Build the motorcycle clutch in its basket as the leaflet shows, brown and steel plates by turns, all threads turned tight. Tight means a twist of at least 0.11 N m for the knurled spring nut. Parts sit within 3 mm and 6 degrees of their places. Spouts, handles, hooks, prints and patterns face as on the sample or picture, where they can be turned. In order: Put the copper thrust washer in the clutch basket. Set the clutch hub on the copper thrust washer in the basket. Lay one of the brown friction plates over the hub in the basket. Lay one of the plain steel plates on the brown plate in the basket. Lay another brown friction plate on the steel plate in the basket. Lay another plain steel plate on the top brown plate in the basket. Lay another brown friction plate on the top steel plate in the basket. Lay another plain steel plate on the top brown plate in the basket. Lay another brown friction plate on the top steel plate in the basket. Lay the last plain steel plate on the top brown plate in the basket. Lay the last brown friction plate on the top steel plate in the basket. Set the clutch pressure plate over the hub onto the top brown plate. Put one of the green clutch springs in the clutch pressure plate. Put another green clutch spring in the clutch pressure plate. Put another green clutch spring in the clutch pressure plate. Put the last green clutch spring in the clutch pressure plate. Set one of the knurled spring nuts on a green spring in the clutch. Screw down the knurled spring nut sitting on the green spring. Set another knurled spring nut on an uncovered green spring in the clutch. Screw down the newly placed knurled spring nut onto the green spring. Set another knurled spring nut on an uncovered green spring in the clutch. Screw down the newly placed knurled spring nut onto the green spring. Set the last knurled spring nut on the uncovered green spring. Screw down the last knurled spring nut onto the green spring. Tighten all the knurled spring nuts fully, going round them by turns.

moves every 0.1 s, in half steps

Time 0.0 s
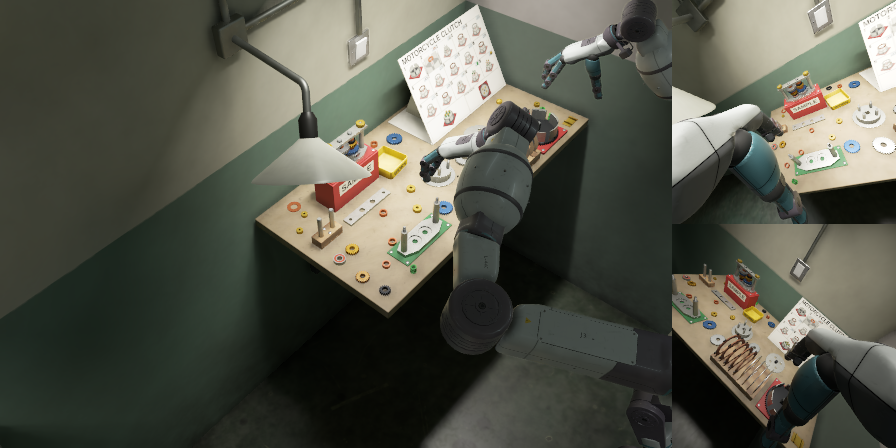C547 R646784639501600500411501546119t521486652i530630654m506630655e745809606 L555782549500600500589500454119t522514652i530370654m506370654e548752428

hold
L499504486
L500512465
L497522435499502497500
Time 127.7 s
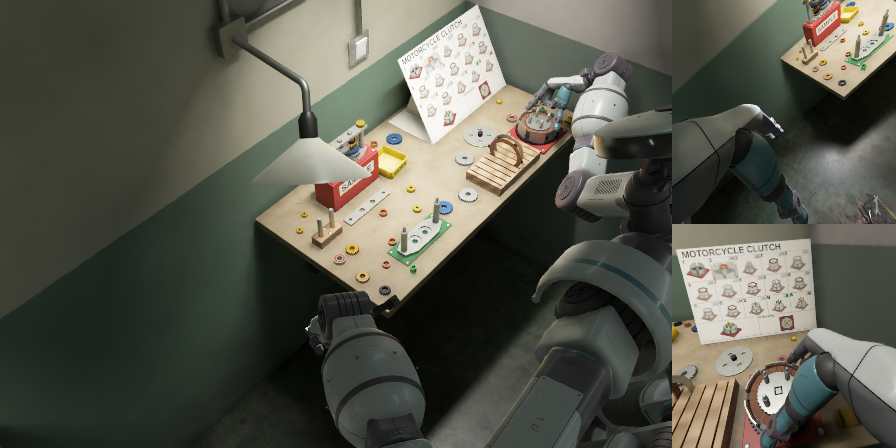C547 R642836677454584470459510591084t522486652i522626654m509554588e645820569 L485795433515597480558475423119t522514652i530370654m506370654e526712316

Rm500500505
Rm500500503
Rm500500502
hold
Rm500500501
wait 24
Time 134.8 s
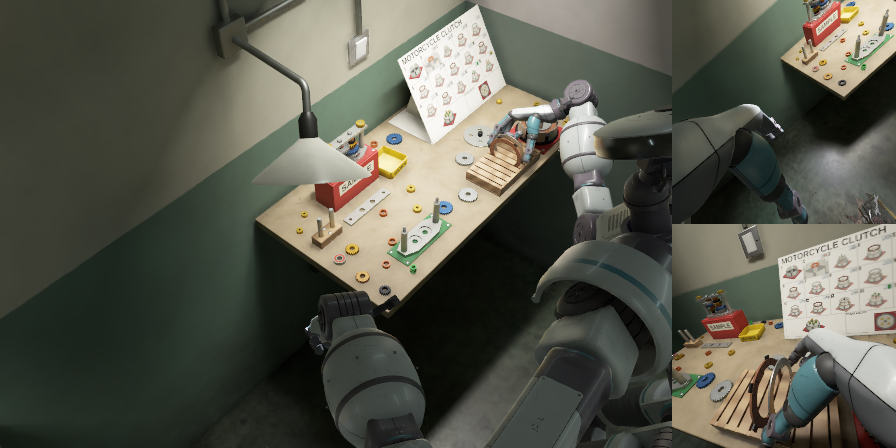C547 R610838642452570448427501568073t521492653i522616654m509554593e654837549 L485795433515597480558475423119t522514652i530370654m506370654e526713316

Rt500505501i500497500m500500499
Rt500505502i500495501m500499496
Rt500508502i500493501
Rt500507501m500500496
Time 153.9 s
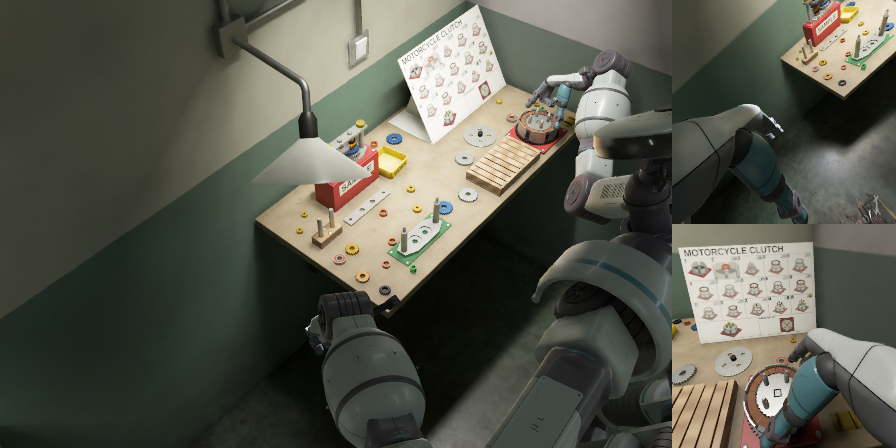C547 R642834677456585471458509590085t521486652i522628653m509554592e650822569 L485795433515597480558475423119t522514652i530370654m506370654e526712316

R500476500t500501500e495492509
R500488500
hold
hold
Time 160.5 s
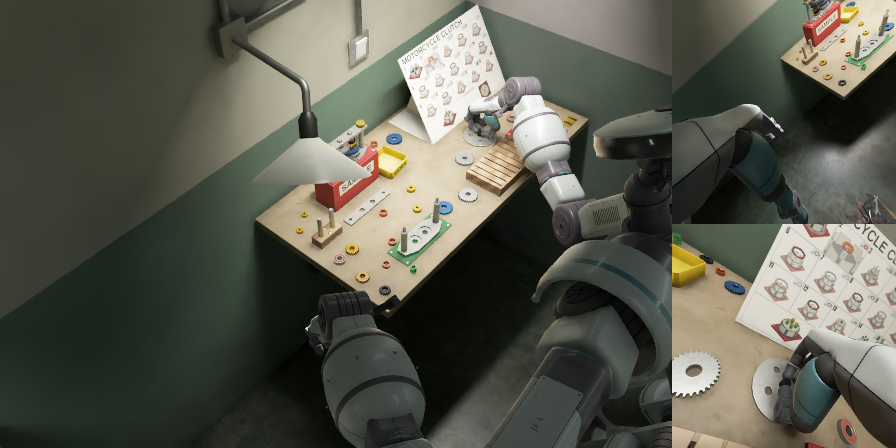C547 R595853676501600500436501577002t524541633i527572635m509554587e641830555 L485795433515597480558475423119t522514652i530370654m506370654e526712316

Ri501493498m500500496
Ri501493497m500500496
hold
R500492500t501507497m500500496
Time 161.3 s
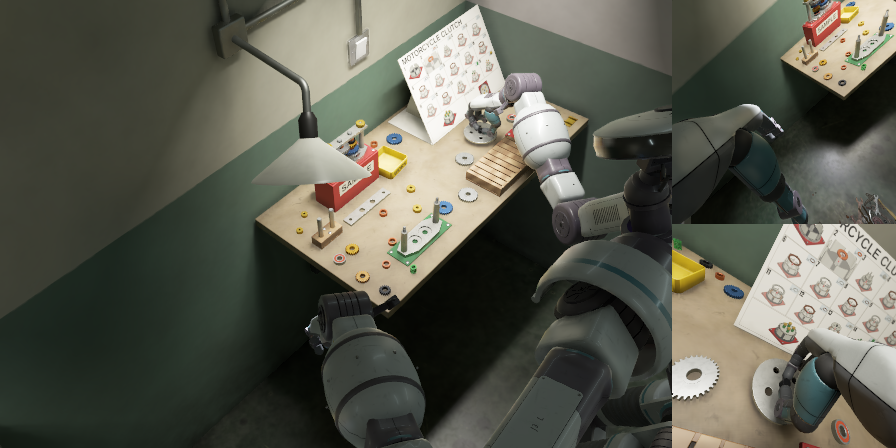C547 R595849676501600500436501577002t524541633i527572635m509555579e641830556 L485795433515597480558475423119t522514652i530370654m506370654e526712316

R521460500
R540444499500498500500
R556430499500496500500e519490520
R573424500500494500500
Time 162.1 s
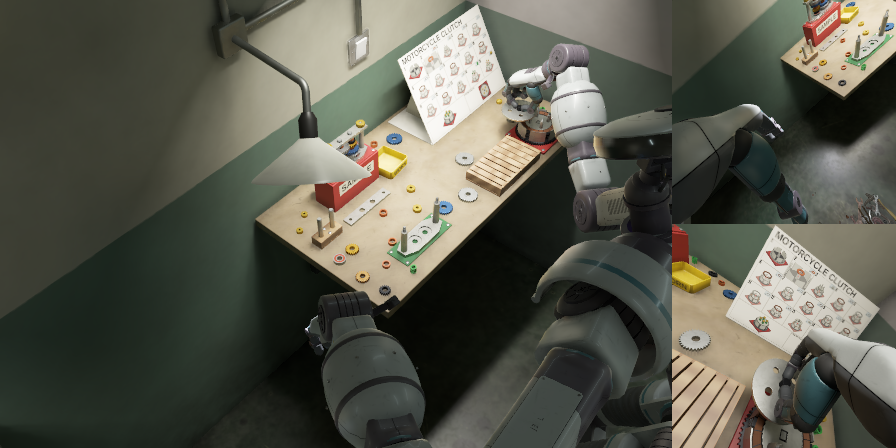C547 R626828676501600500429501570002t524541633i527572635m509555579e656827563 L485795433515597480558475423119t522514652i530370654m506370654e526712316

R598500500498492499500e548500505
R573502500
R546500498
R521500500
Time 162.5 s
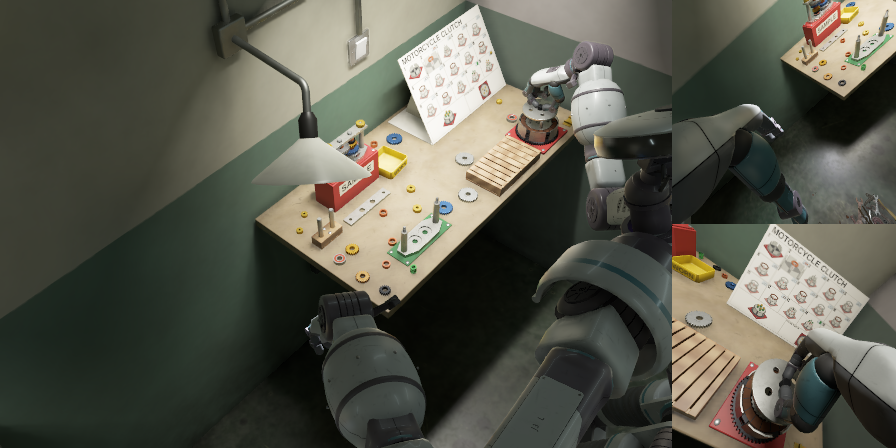C547 R639828676501600500427501569002t524541633i527572635m509555579e664827564 L485795433515597480558475423119t522514652i530370654m506370654e526712316

hold
R500500500
hold
hold
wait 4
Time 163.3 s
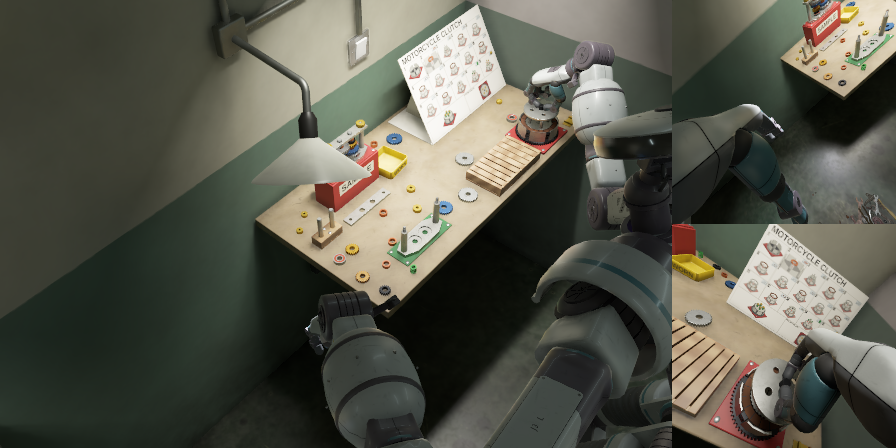C547 R640828676501600499427501569002t524541633i527572635m509555579e665827564 L485795433515597480558475423119t522514652i530370654m506370654e526712316

R500510500501500504500
R502520499502502507500
R502526499503502505500
R500524500
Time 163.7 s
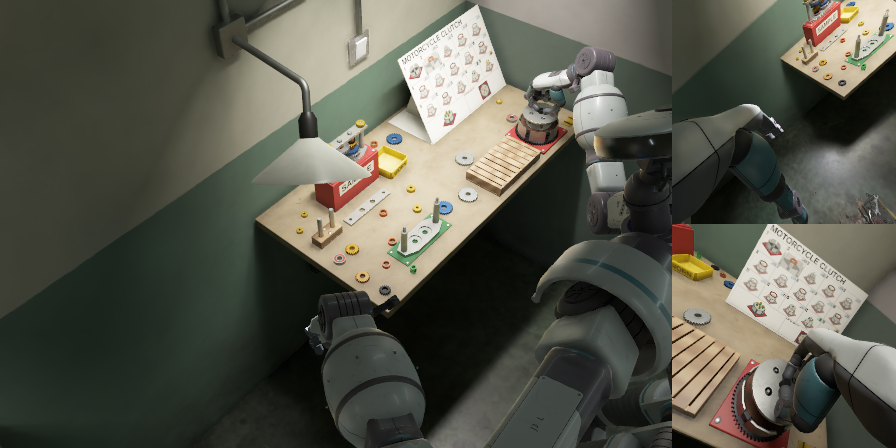C547 R640833676498600501428498569002t524541633i527572635m509555579e664829561 L485795433515597480558475423119t522514652i530370654m506370654e526712316

R498524501
R498524499
R500526500
R500524500
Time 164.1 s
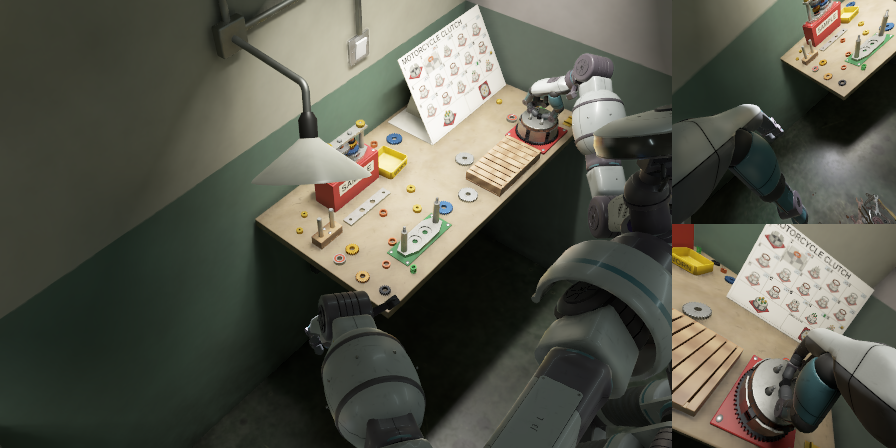C547 R640838676498600501428498569002t524541633i527572635m509555579e665830559 L485795433515597480558475423119t522514652i530370654m506370654e526712316

R500514500
hold
hold
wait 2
Rt501503499i501497498
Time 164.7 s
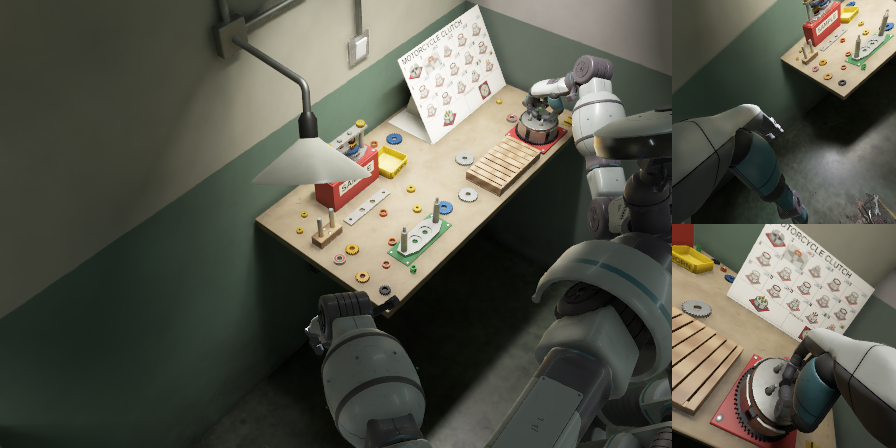C547 R640839676498600501428497569002t524541633i527572635m509556578e665831559 L485795433515597480558475423119t522514652i530370654m506370654e526712316

Rt500500501i500499500
Rt500499500i500501500
hold
Rt500499499i500501499
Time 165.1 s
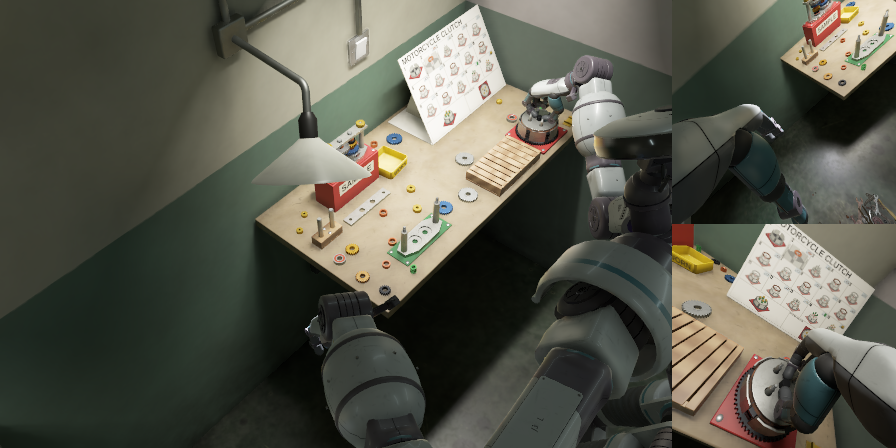C547 R640839676498600501428497569005t524539634i527573636m509555578e665831559 L485795433515597480558475423119t522514652i530370654m506370654e526712316

Ri500501499
Rt500495500i499505499m500500501
Ri499507500m500500503
Rt500497500i499505500m500499511
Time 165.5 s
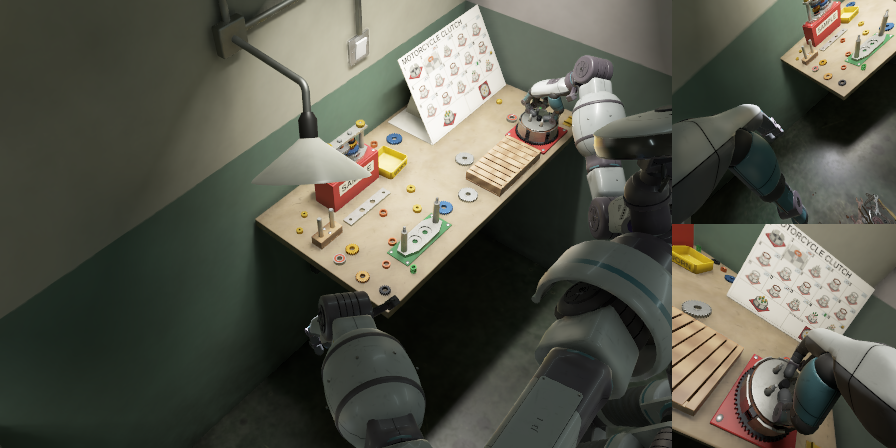C547 R640839676498600501428497569012t524535633i526579635m509555580e665831559 L485795433515597480558475423119t522514652i530370654m506370654e526712316

Rt501501500m500499509
Rm500500514
Rm499501513
R500508500t500501500m499501510
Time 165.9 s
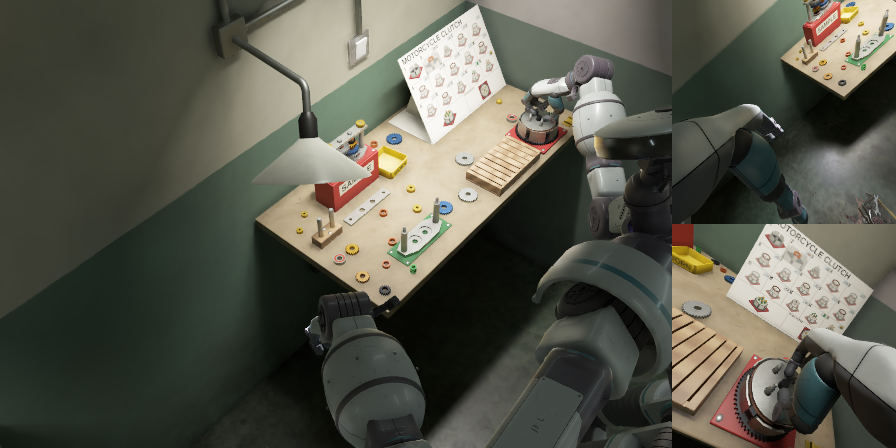C547 R640838676497600502428497569010t524536633i526580635m509553594e665831559 L485795433515597480558475423119t522514652i530370654m506370654e526712316

Rm499502508
hold
R498502501
R498488501m500502505
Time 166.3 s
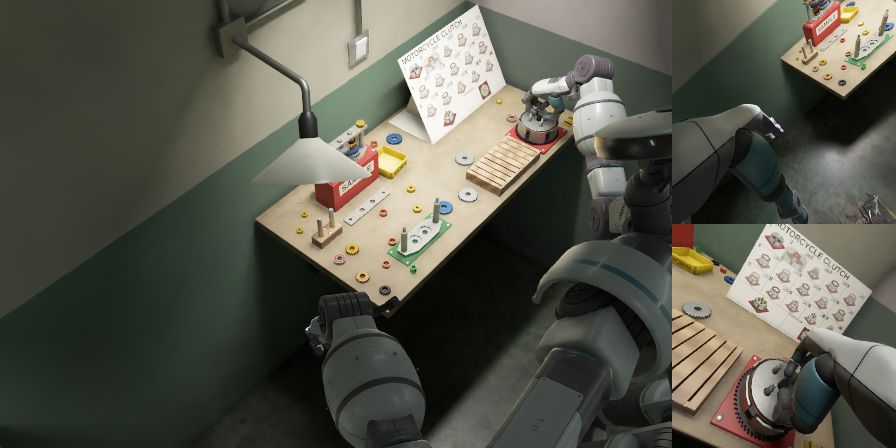C547 R640837676497600502428497569010t524536633i526580635m508555599e665831559 L485795433515597480558475423119t522514652i530370654m506370654e526712316

R498468501e493488517
R500446500m501500500e492484523
R501442498m500499497
R500454500
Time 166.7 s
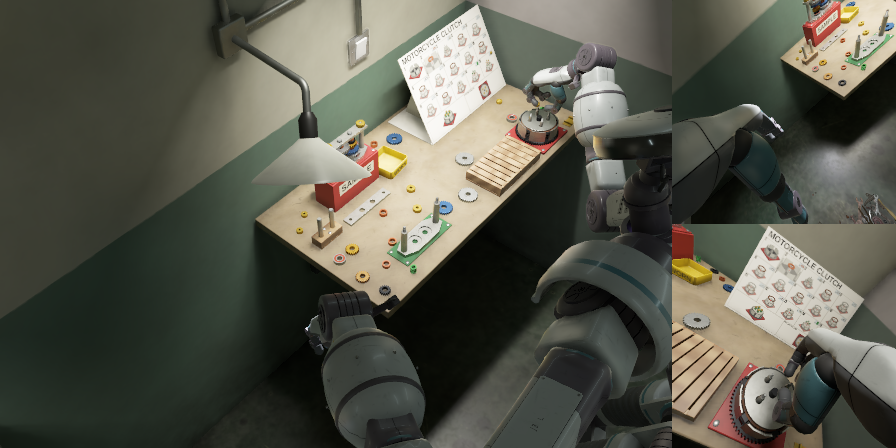C547 R640827676498600501428498569010t524536633i526580635m508555599e664828563 L485795433515597480558475423119t522514652i530370654m506370654e526713316

R502474501m500499497
R501490502m500499497
Rm500499497
Rm500500497
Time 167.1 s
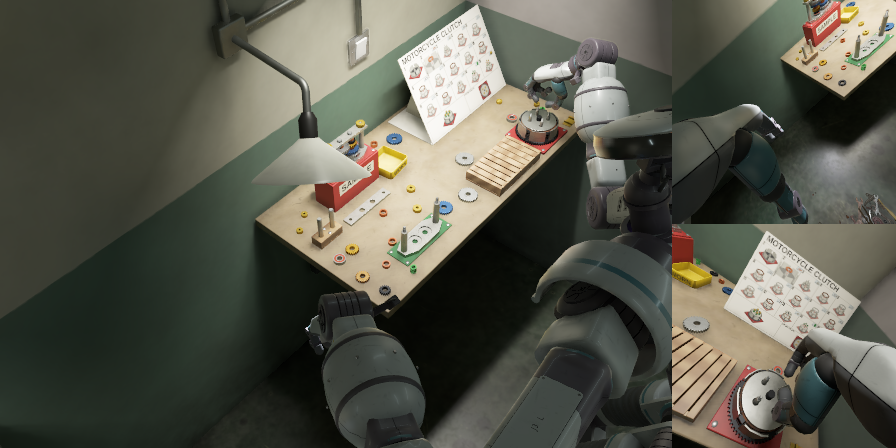C547 R640825676498600501428498569010t524536633i526580635m508554594e664827564 L485795433515597480558475423119t522514652i530370654m506370654e526713316

hold
Rt500499502i500502503
Rt500492509i497512512
Rt500475519i496530519
Rt499461518i496541514m500500499
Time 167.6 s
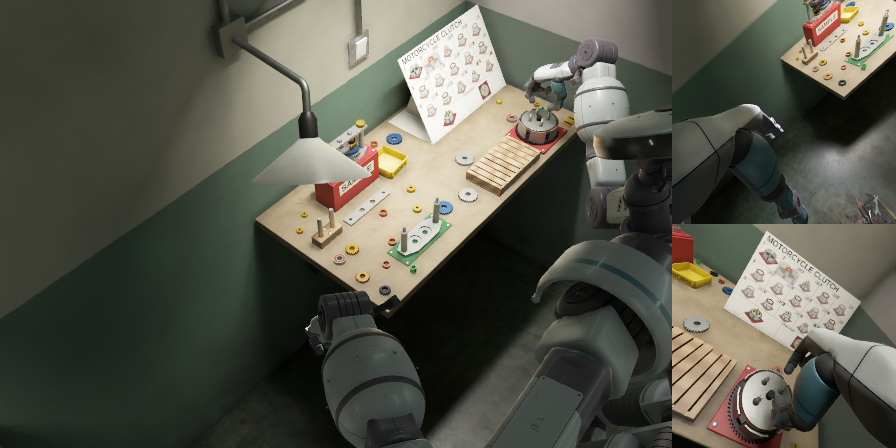C547 R640825676498600501428498569036t524521648i522601652m508554594e664827564 L485795433515597480558475423119t522514652i530370654m506370654e526713316

Rt498460509i499535505
Rt498473500i500517499
Rt498488498i500507499
Rt499495499i500503499
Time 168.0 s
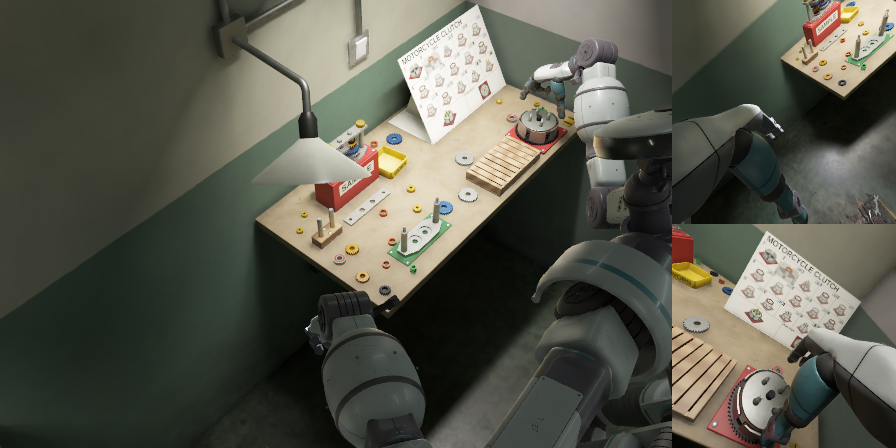C547 R640825676498600501428498569084t522487652i522628653m508554593e664827564 L485795433515597480558475423119t522514652i530370654m506370654e526713316

hold
hold
hold
R513486514501496498500t500503501i500491502
R526476532504490495500t500507501i500488502
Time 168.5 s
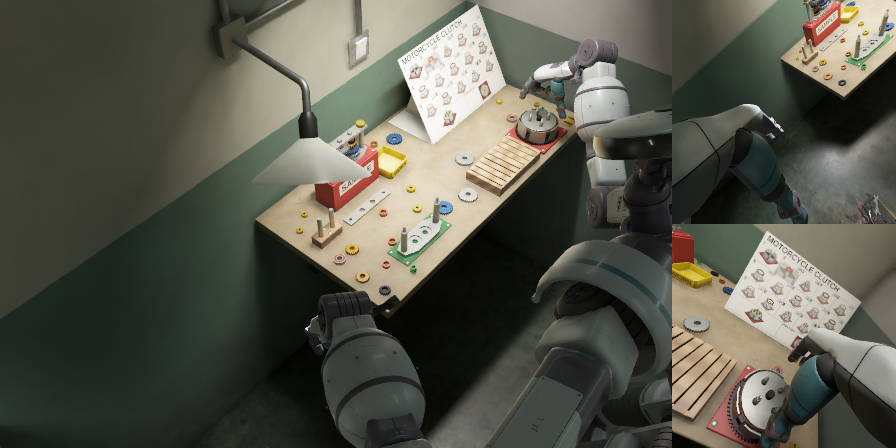C547 R641824677498600501427498568084t522486652i522628653m508554593e665826566 L485795433515597480558475423119t522514652i530370654m506370654e526713316

R543494554508478486500t500510501i500486501
R552530567512466479500t500511500i500488500e553460542
R548564559512464479500t500510500i500489500e547472526
R534586543511468482500t500510500i500490500e537490508
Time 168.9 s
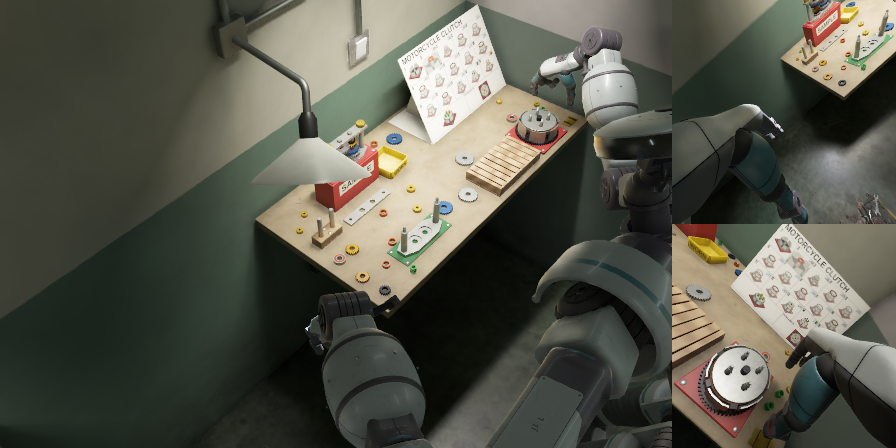C547 R651829689510599509414504551062t522499653i522610654m508554593e675818574 L485795433515597480558475423119t522514652i530370654m506370654e526712316

R522578527510476486500t500511500i500489500e526500497
R512554516509484490500t500511500i500489500
R504526507505492495500t500512500i500489500
Rt499511500i500489500
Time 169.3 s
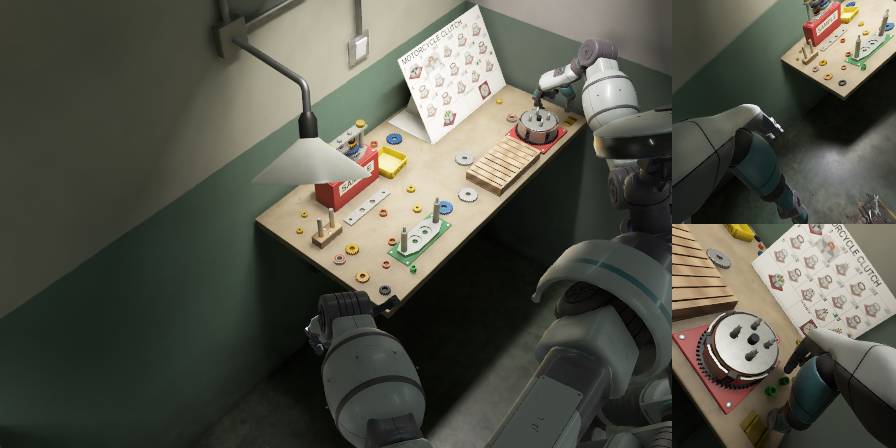C547 R654841694516597515409509540043t522512653i522597654m508554593e679818574 L485795433515597480558475423119t522514652i530370654m506370654e526712316

Rt500511500i501489500
Rt500510500i501489500
Rt500510500i500496500
Rt500510500i500496500
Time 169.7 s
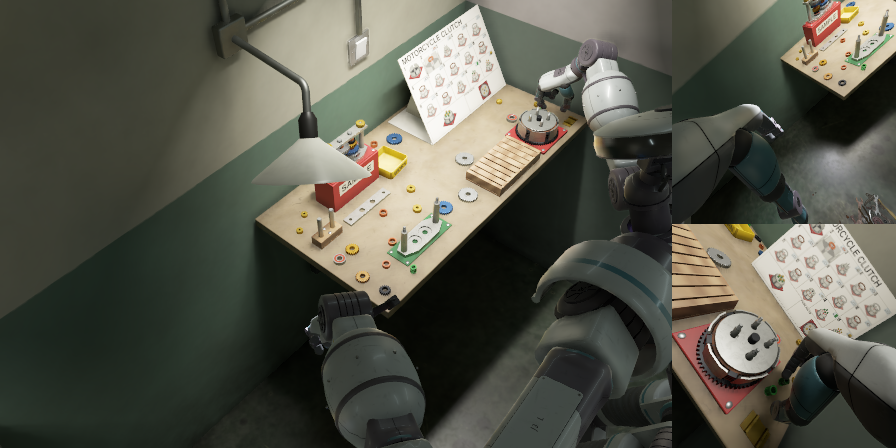C547 R654841694516597516409509540024t521525653i523585654m508554593e679818574 L485795433515597480558475423119t522514652i530370654m506370654e526712316

Rt500501500i500501500
Rt501506499i502490499m500500499
Rt500499500i500500501m500501500
Rt500504500i500499500
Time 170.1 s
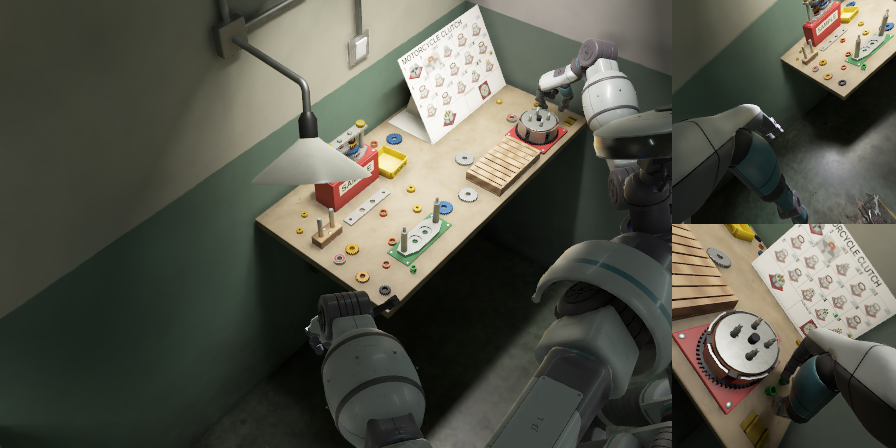C547 R654841694516597516409509540016t522531653i524580654m508554592e679818574 L485795433515597480558475423119t522514652i530370654m506370654e526712316

Rt499500500i499501500m500500501
Rt501513497i502486496m500500498
R500504500t500501500i499500500m500499500
R500518500t500502500i500499500
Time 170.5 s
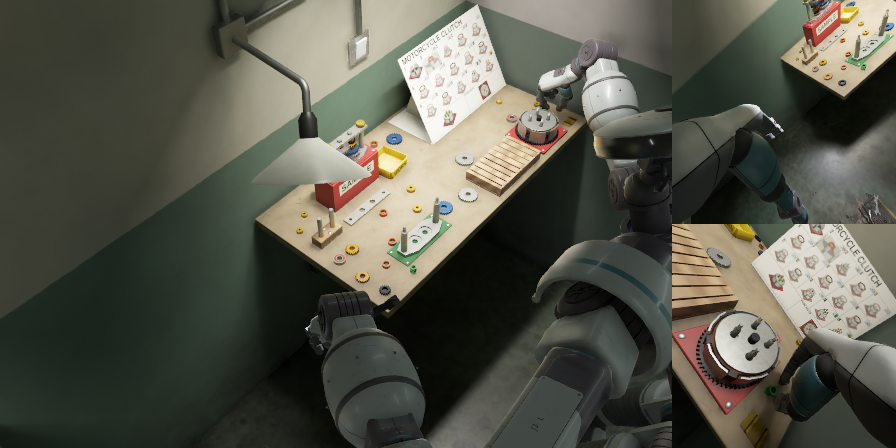C547 R654841694516597516409509540007t522538652i524574653m509554592e679818574 L485795433515597480558475423119t522514652i530370654m506370654e526712316

R501534498t500496502i499508502m500500501
R501536498499500498500t500498501
R500530500
R500516500500500500500
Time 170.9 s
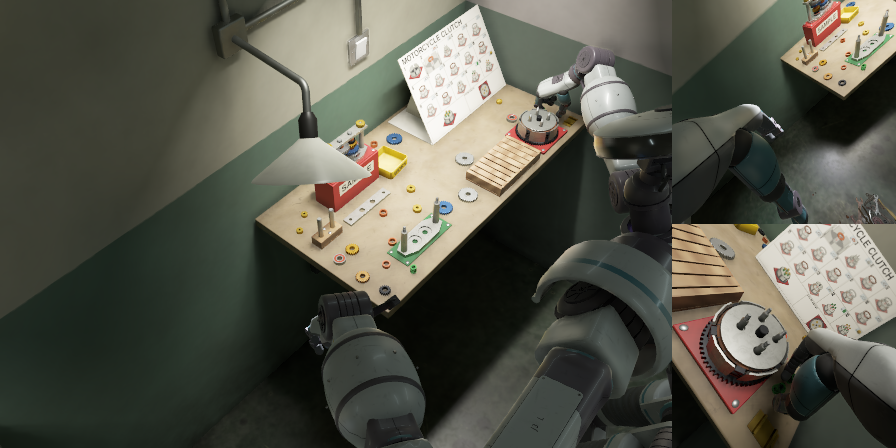C547 R654848694517597515409510540014t522534653i523582655m509554593e679819572 L485795433515597480558475423119t522514652i530370654m506370654e526712316

hold
hold
hold
Rt500503500i500499500
Rt500506500i500496500
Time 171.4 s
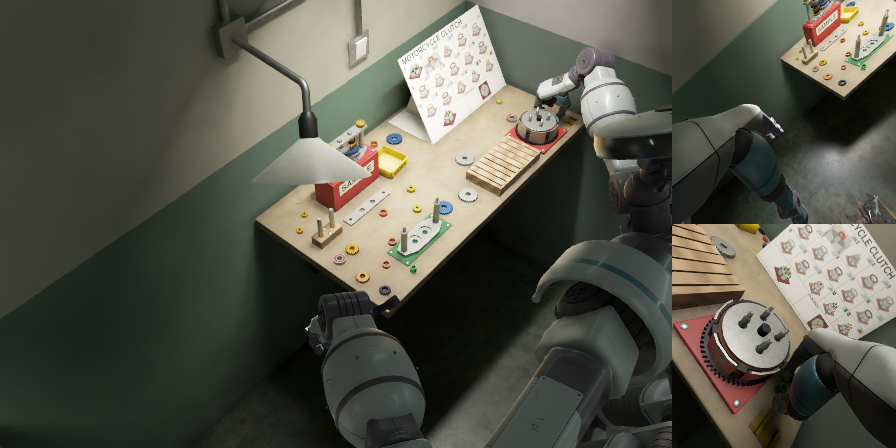C547 R654848694517597515409509540013t522535653i523582655m509554593e679820572 L485795433515597480558475423119t522514652i530370654m506370654e526712316

hold
Rt500505500i501495500
Rt500504500i501495500
Rt500504500
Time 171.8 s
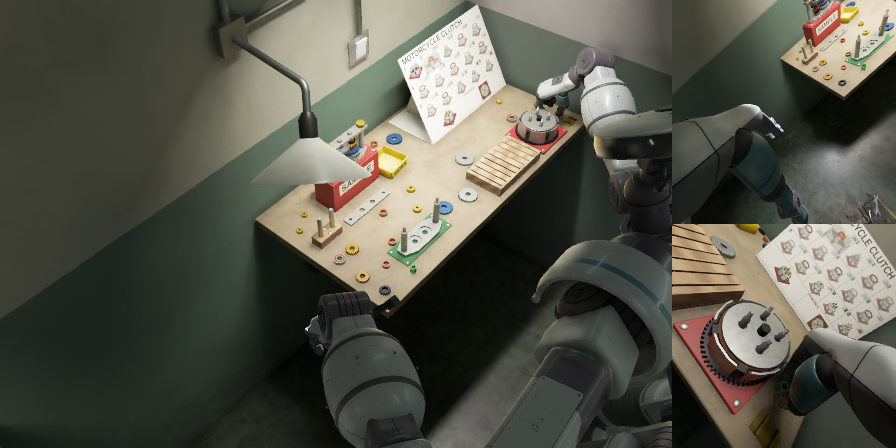C547 R654848694517597515409509540005t522540653i524577655m509554593e679820572 L485795433515597480558475423119t522514652i530370654m506370654e526712316

Rt499504500i500495500
Rt500503499i500497499
Rt501506498i501494498m500500497
Rt501508497i501493497m500499496
